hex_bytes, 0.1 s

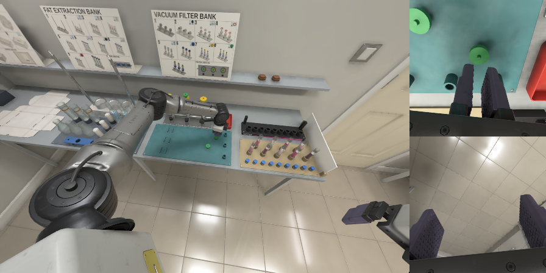R 329 318 -13, 0 100 0, 57 0 -82, 94. L 82 662 500, 0 100 0, 31 0 95, 14. Head 55 54. Camera 1517, 0 81 58, 100 0 0

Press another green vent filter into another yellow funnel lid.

8007FF800800800800000801800800800800800DA0800800
